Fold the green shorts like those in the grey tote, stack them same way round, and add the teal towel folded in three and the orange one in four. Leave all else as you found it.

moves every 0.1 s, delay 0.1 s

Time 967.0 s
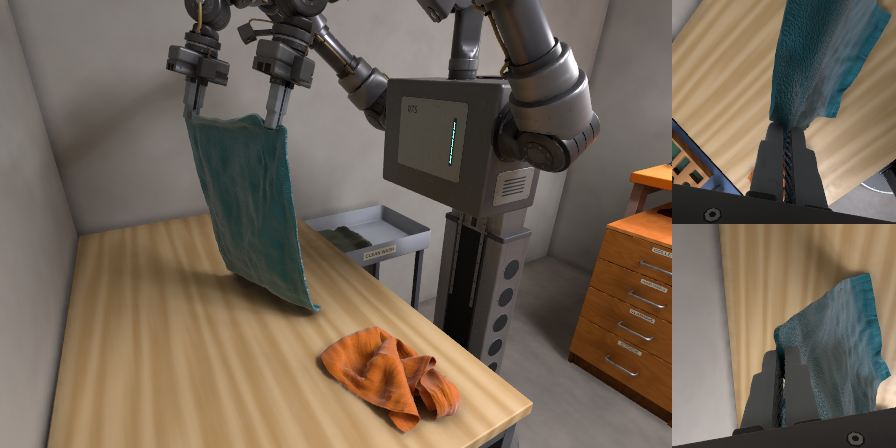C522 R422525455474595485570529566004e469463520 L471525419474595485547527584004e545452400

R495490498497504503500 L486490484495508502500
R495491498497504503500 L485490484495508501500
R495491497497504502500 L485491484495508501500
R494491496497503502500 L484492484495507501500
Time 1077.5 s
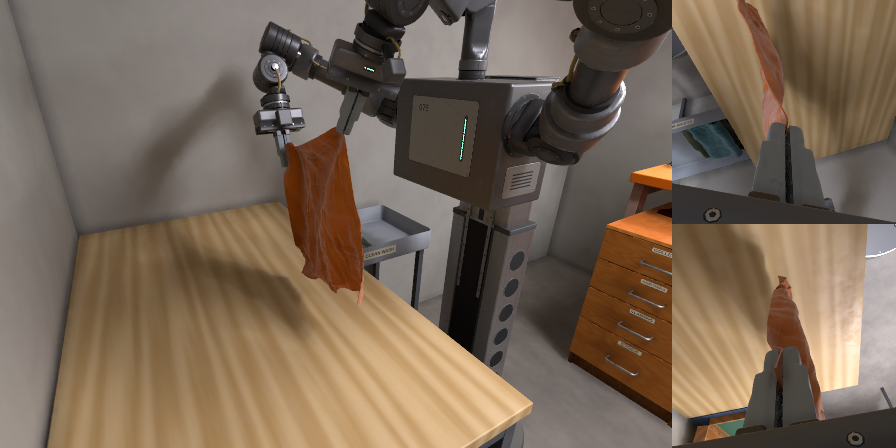C522 R471554472516594470588500548002e461487556 L503527413470590531405473486002e577478359

R499493511506500503500 L503515504502492494500
R500494511506499503500 L503515504502492494500
R499494510506500503500 L503515504502492495500
R500494510506500504500 L503515504503493495500
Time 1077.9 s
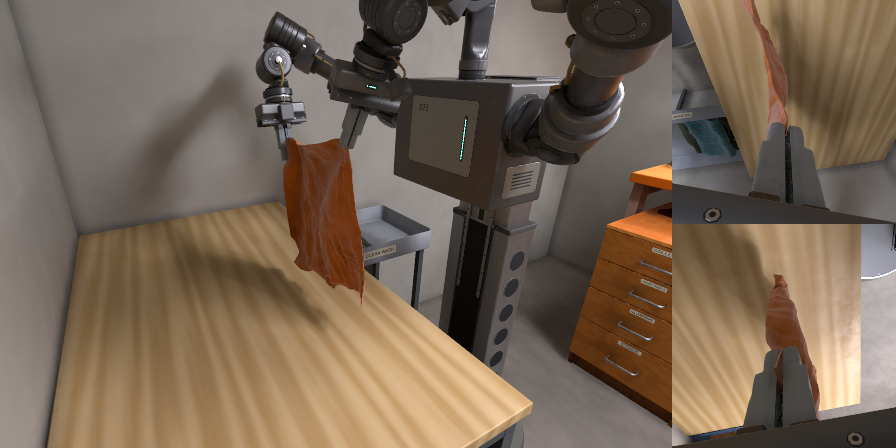C522 R470552477512597478588500548002e463482554 L505533414474591531405481475002e574481358

R500493509506500504500e510482494 L503515505503493495500
R501494509506500503500e512480494 L503514505503492494500
R500493509506500503500e512481494 L503514506502492494500
R501494508506500503500e512483493 L502515506502492494500
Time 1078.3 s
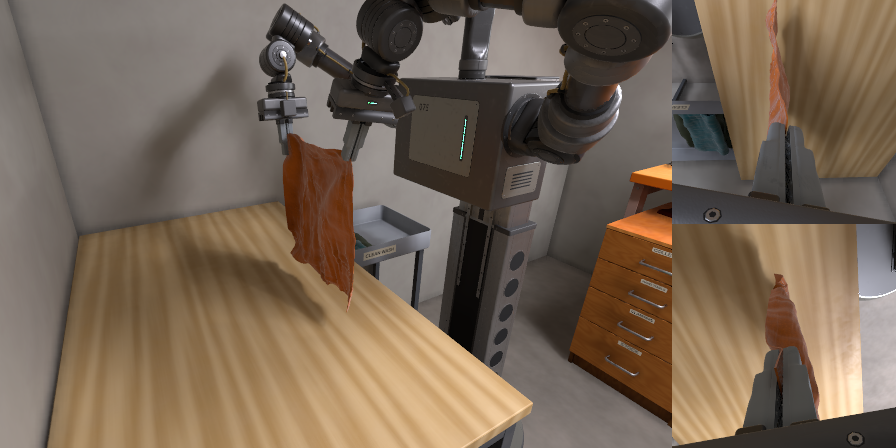C522 R470549480508599486588500548002e467475552 L506539416477592532407489464002e572483358

R501494507506499503500e512483492 L501515506502492495500
R501494506506499503500e512483491 L501514506503492495500
R501494506506500503500e512484491 L502513506503493495500
L502509504502495496500
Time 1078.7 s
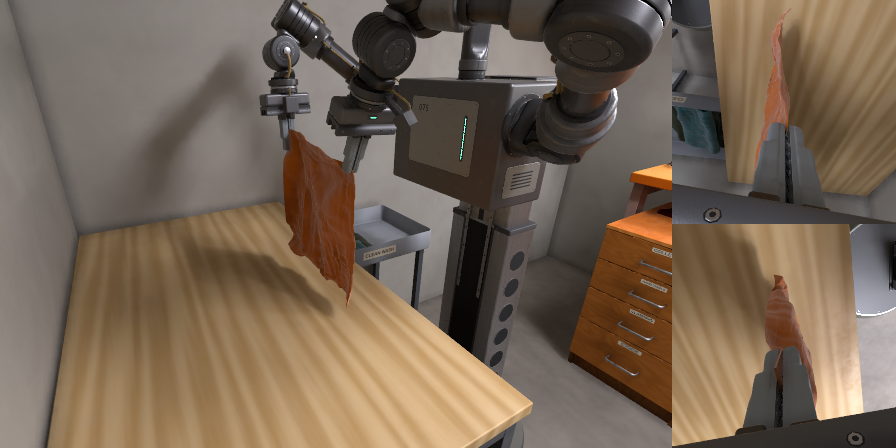C522 R471547483504600494588500548002e472468549 L506545419481593532411497454002e569486357

R501499502502500501500
hold
hold
hold
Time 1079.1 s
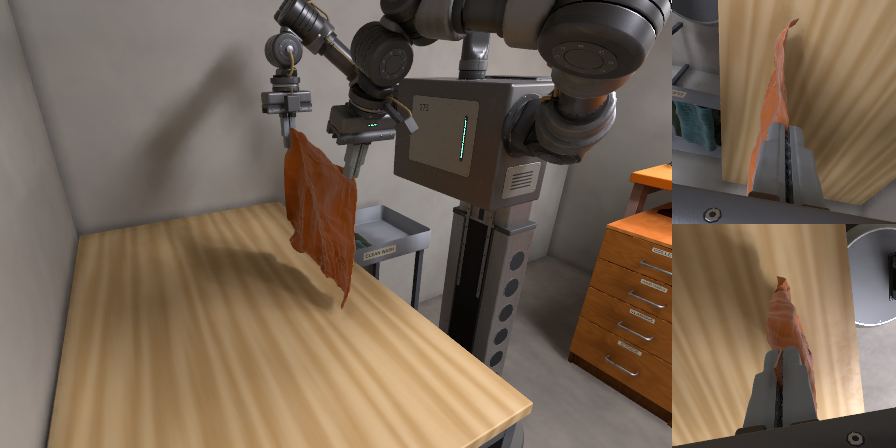C522 R471546484502600497588500548002e473468548 L507546419482593533413500451002e568487358

hold
hold
hold
hold
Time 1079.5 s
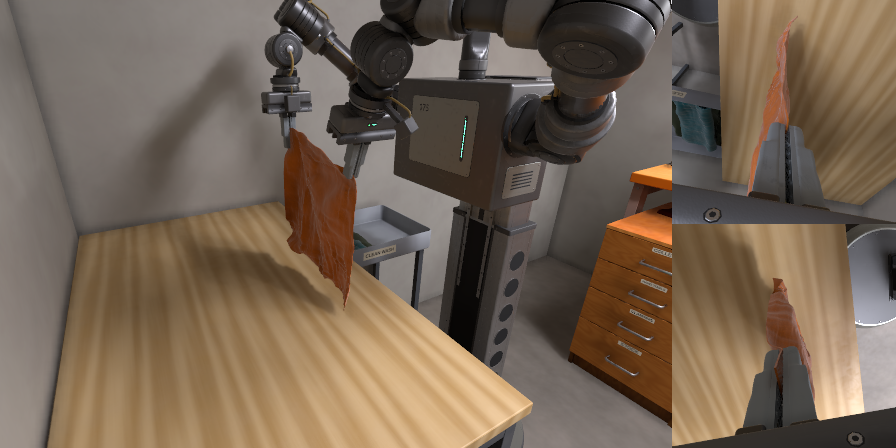C522 R471546484502600497588500548002e473468548 L507546419482593533413500451002e568487358

hold
hold
hold
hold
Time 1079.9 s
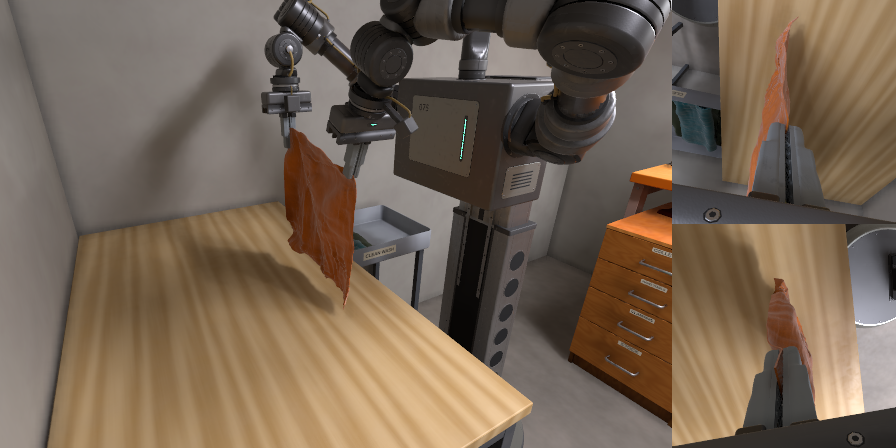C522 R471546484502600497588500548002e473468548 L507546419482593533413500451002e568487358

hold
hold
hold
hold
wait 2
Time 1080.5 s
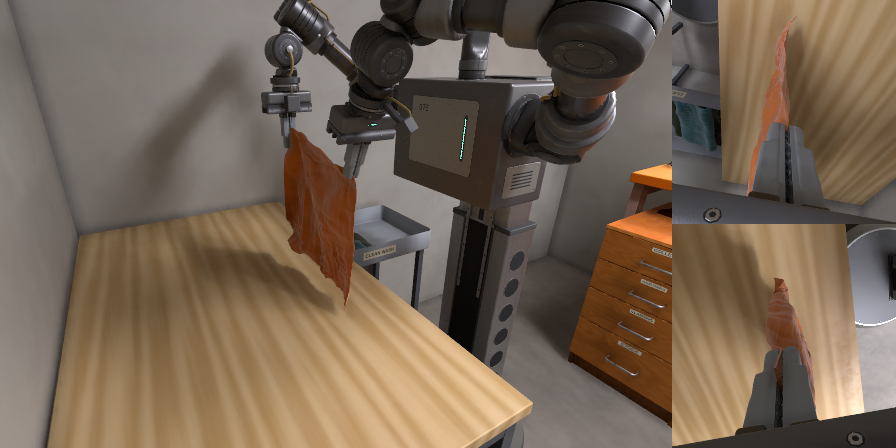C522 R471546484502600497588500548002e473468548 L507546419482593533413500451002e568487357

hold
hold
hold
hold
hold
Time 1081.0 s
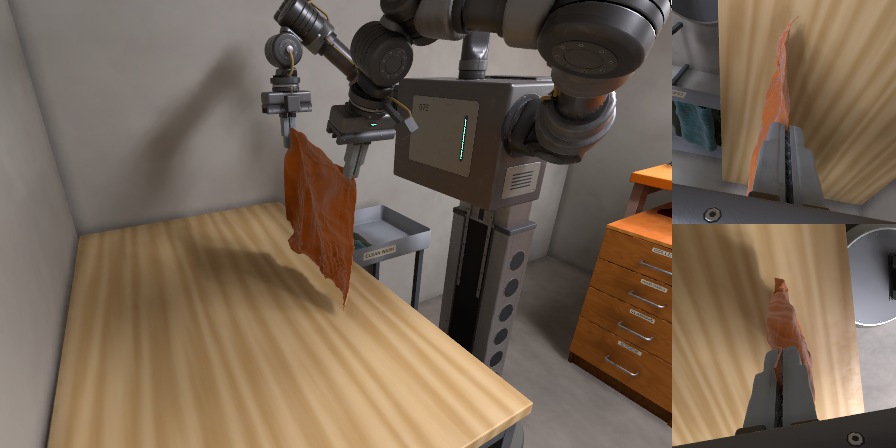C522 R471546484502600497588500548002e473468548 L507546419482593533413500451002e568487358

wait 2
R499504500 L500500499
R499508500 L500500498
R498510500 L499500497
R496510499 L498500497500501500500
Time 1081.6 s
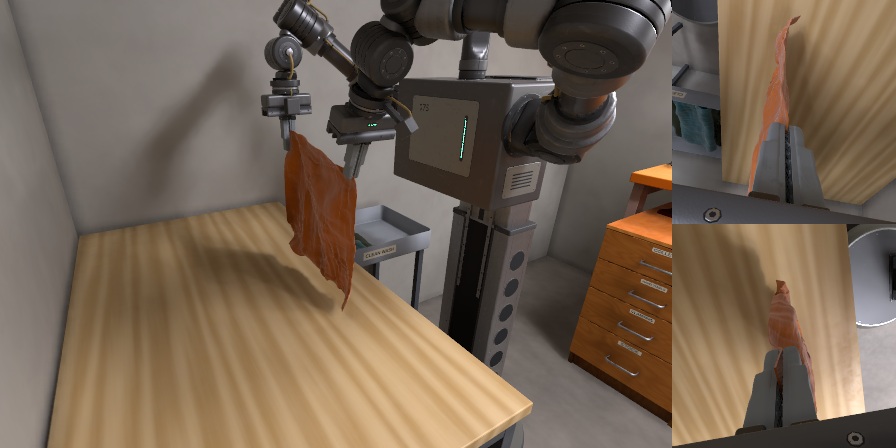C522 R471549484502600497588500548002e471469548 L506546419482593533413500452002e568487357

R496510499499499501500 L497501497
R495509498 L496501497
R494509497 L494503496
R492509495 L492504495
